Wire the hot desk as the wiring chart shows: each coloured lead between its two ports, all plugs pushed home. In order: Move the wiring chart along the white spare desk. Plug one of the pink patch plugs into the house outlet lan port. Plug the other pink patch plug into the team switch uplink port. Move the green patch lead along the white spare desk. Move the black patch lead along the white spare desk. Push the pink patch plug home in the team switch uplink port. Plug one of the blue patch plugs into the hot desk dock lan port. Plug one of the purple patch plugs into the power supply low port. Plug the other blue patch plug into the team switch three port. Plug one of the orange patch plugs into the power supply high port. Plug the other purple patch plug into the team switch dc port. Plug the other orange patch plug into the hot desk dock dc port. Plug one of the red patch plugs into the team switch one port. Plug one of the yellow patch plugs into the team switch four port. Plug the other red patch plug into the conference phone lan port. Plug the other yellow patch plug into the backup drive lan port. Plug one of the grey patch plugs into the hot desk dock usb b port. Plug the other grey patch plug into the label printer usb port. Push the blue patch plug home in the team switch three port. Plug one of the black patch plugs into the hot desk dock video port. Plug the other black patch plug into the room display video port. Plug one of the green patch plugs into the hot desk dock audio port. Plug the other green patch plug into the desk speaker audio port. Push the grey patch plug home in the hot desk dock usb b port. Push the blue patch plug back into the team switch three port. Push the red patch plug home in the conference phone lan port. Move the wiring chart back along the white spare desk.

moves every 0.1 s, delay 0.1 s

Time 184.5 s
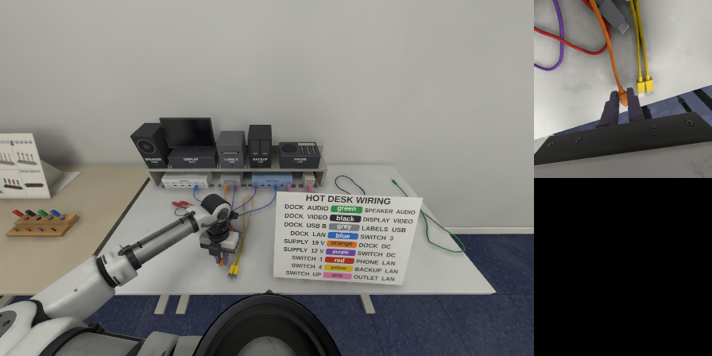C543 R463654312496597475599500486015e412584254 E500543

R489469522500464500500e500490501
R487478527500462500500e500494504
R485486532500462500500e501496508
R484495535500463500500e501501510
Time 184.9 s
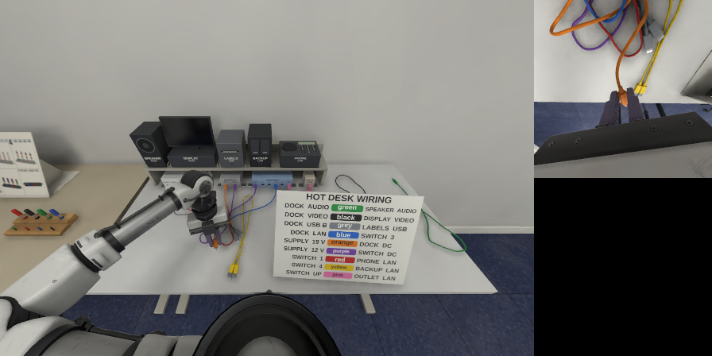C543 R458640323510597477590501543015e412579256 E500543

R482498536500463500500e501500510
R482501536501463500500
R482499537501463500500
R483500537501463501500e502500512
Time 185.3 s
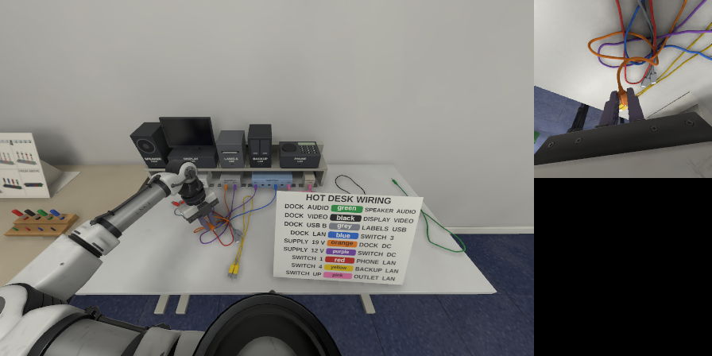C543 R451640336519597484560501580015e412580259 E500543

R482500536500463501500e502497512
R482500536500463501500
R482500536501463500500
R482499537501463500500e503498514
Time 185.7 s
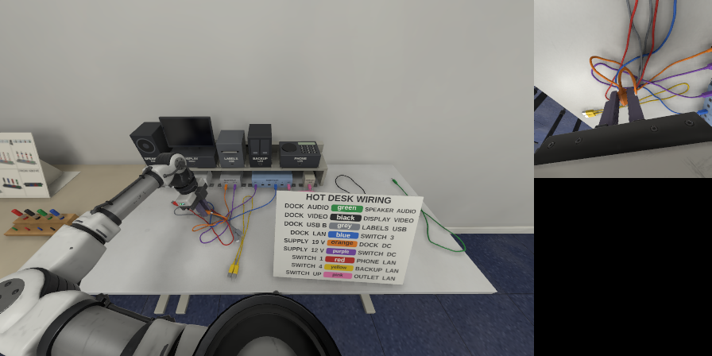C543 R444639351524597495510502599015e413580265 E500543

R482500536500463501500e503495516
R483500536500464501500e504495518
R482500536501464501500e505497518
R482500536501463501500e506497519
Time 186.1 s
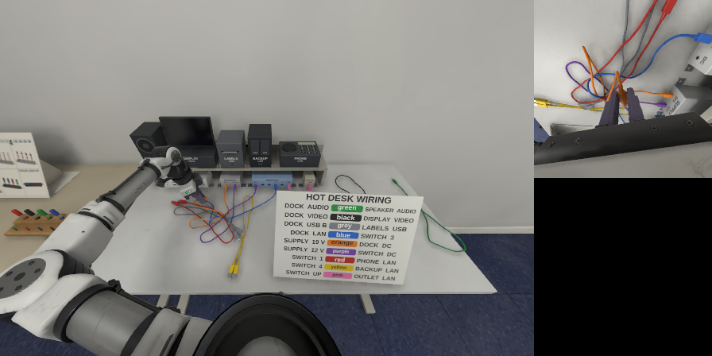C543 R437640367522597508458502591015e415579272 E500543

R483501536501463500500e507498520
R484505534500462500500e508499522
R484511532500462501500e509500522
R486520528500463501500e509502521
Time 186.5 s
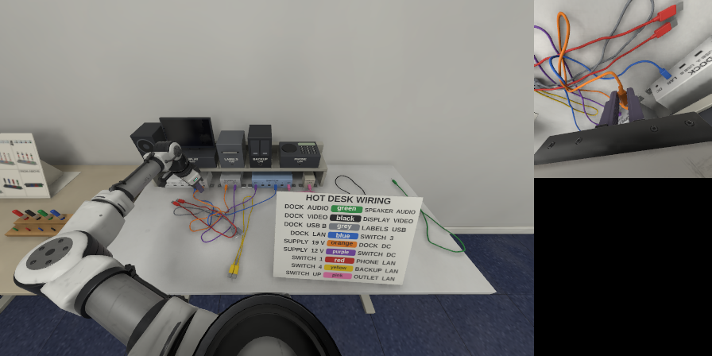C543 R429641382514597518417502555015e418579281 E500543

R488528524501466500500
R491532521501473500500
R494532518500481501500
R497526513500489501500
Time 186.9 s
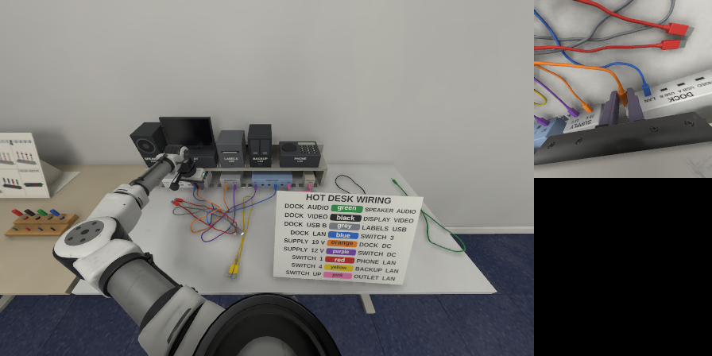C543 R424651392503597522400501510015e422582289 E500543

R499518508500495500500
R499509504
hold
hold
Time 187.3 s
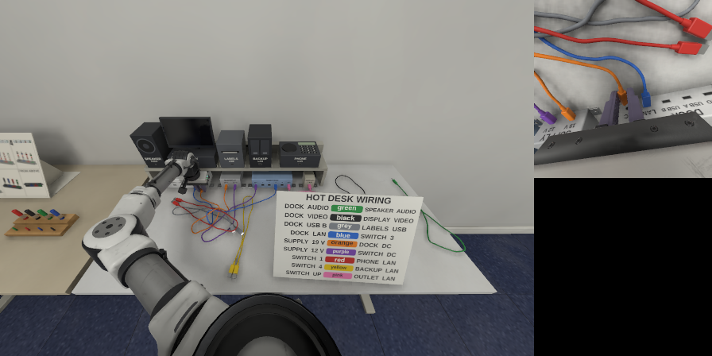C543 R423660396501598522400501499015e426587294 E500543

hold
R500499503
R500500506
R500500507
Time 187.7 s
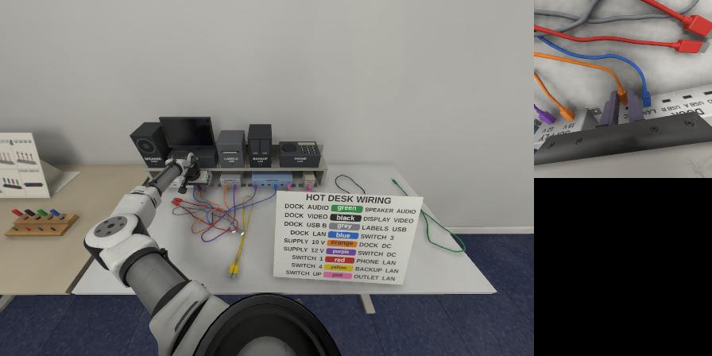C543 R423660397501598522400501500015e426587295 E500543

R500500506e504497506
R500500505
R501500505
R501500504
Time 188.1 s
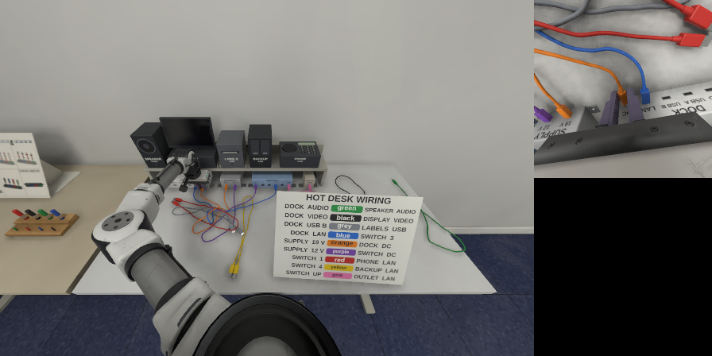C543 R423660399500598521400501499015e428586298 E500543

R501500504
hold
hold
hold
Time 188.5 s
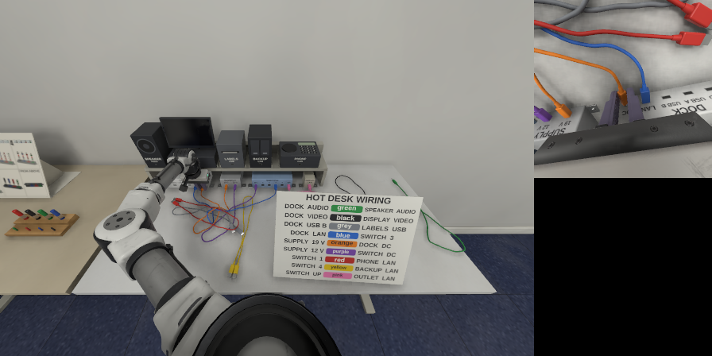C543 R423660399500598521400501499015e428586298 E500543

R501500504
R501500505
R501500508
R501500510
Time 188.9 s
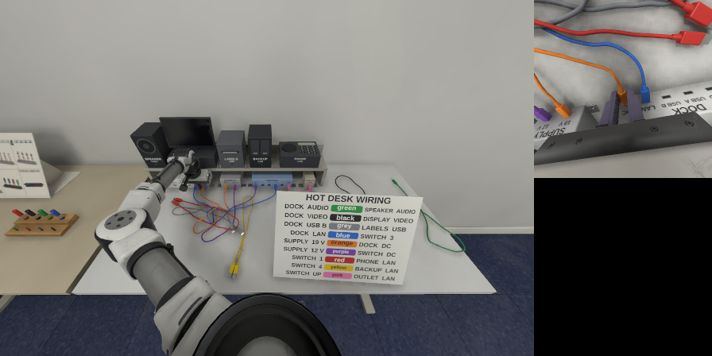C543 R423660400501598521400501499015e428587298 E500543

R501500511
R501500508
R501500508
hold
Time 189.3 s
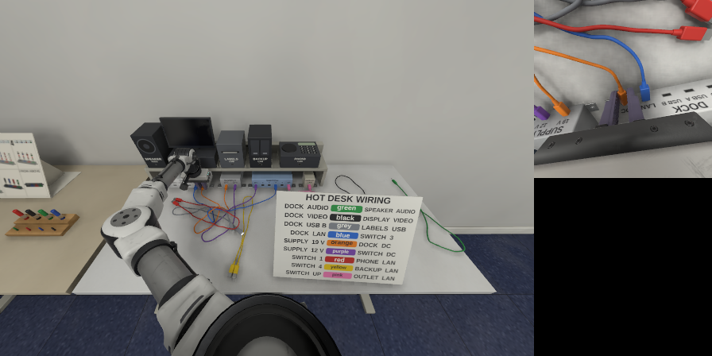C543 R423660401501598520400501499015e430587301 E500543

R501500505
R501500502
R501500500
R501500499
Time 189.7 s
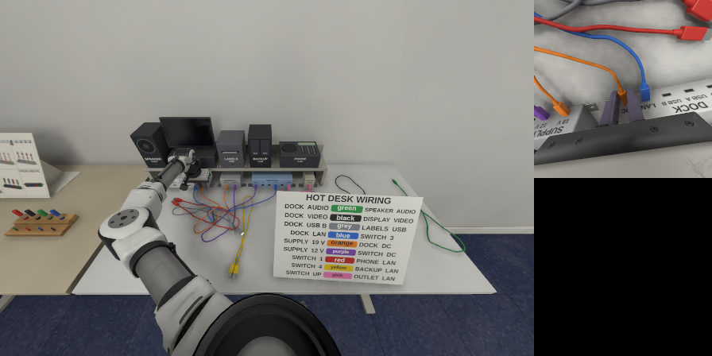C543 R423660400500598521400501499015e429587299 E500543

R501500498
hold
R501499498500500500500
hold
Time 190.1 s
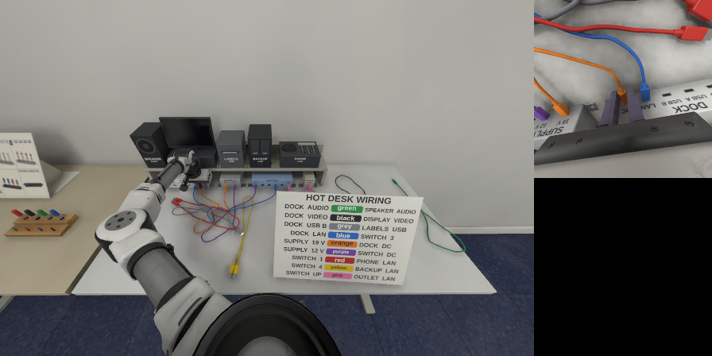C543 R423660400500597522400500499015e428587298 E500543

hold
R501499499500500500510
R501499500500500500508
hold
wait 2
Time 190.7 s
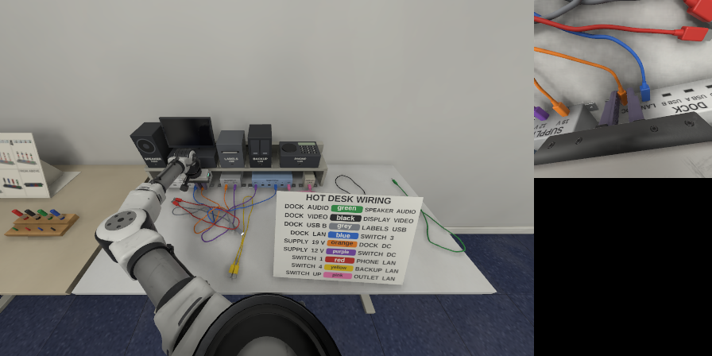C543 R423660401500597523400500499015e428587298 E500543

hold
hold
hold
R500489498
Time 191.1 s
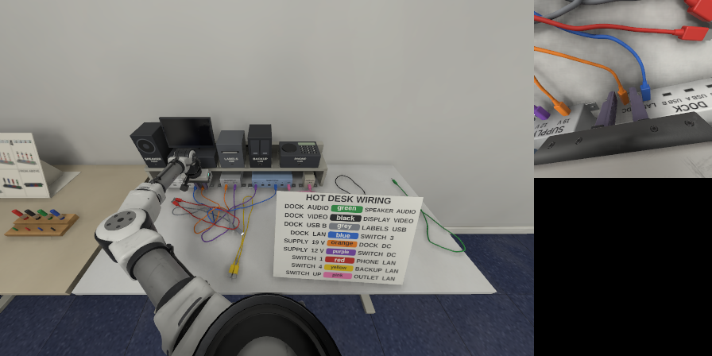C543 R423660400500597523400500499023e428587298 E500543

R499477496500499500500
R495464492500494500500e492477490
R490460487500487500503e490473487
R481466483500480500500e490475485
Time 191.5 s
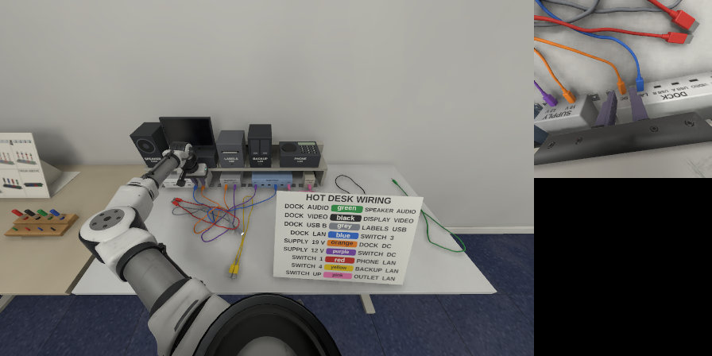C543 R422649398498597523400500493023e426582296 E500543

R474478480500474500500
R468490478500471500500
R466496478500471499500
R466505479500471499500
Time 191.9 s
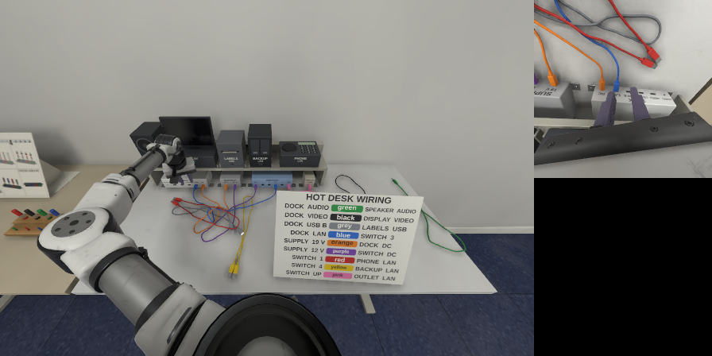C543 R411640390489597521410499456026e422573288 E500543

R468512481499471500500e497500494
R475519486499474500500e500502499
R482522490500479500500
R488521494500486500500
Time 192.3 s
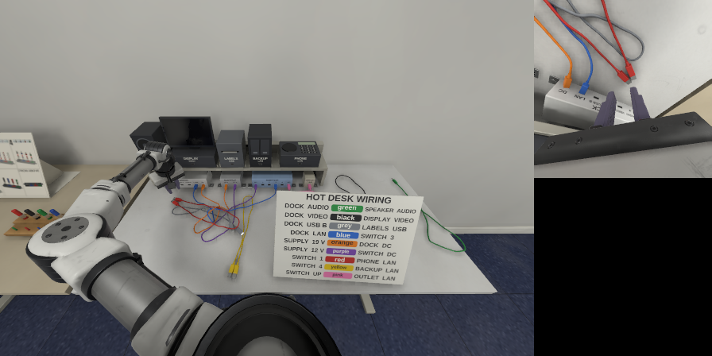C543 R399645382483597514434499425026e420573285 E500543

R493516497500491501500
R497510499
R499504500500499500500
R500500500
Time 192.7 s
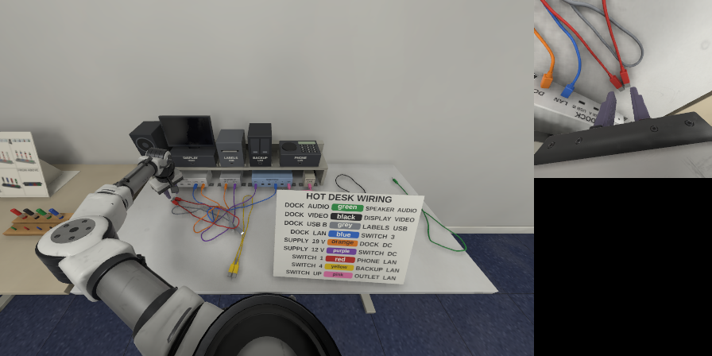C543 R396651381480597512443499418026e421576286 E500543

R501500500500500500500
hold
R500500500500500500532
hold
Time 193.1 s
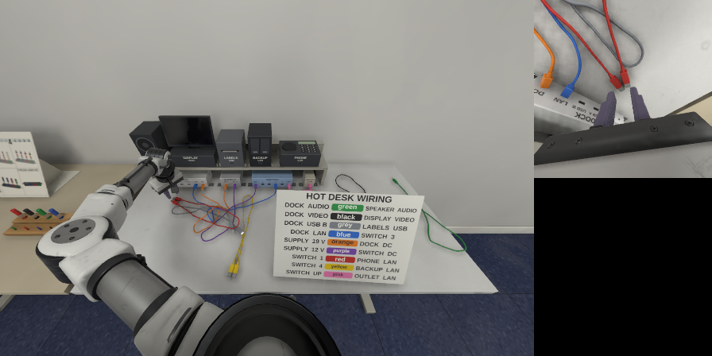C543 R396651381481597512443499418026e421576286 E500543

hold
hold
hold
hold
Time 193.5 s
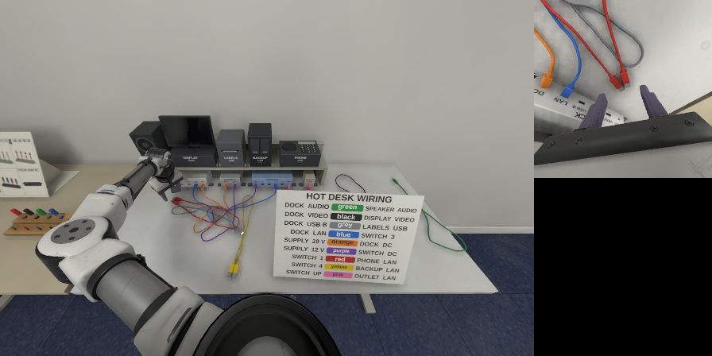C543 R396651381481597512443499418058e421576286 E500543

R500500499
R502503493500499500500
R503507486500498500500
R504509481500497500500
R505510481500497500500
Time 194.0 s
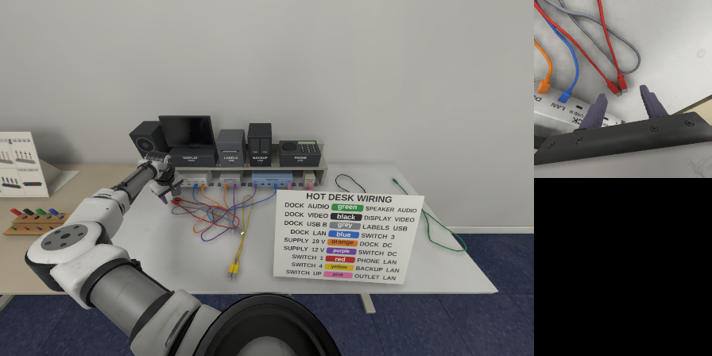C543 R397653377480597512445499416058e419577283 E500543

R504514485
R502518490500499500500
R501518495e499505499
R500515499
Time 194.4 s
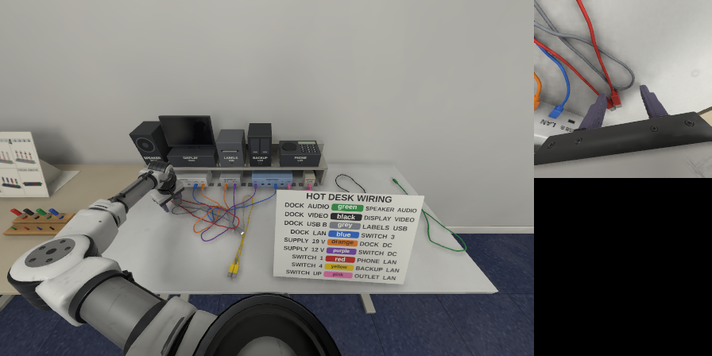C543 R398660371480597511447499415058e417579277 E500543

R497508503
R494503506500500500476
R492500509
R493500509500500500472
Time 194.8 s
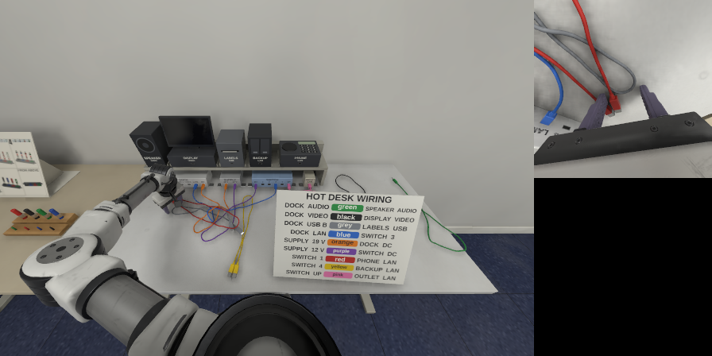C543 R397662373480597512447499415058e418580279 E500543

R498500509
R504500509500500500477
R505501508
R503502506
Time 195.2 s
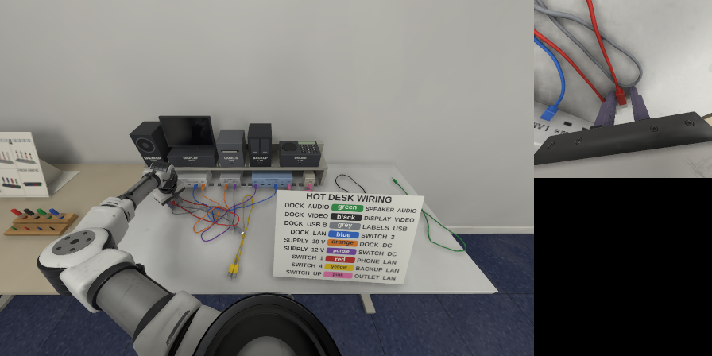C543 R396662377480597511447499415026e419582283 E500543

R501501503
R500501502500500500475
R500501501
hold
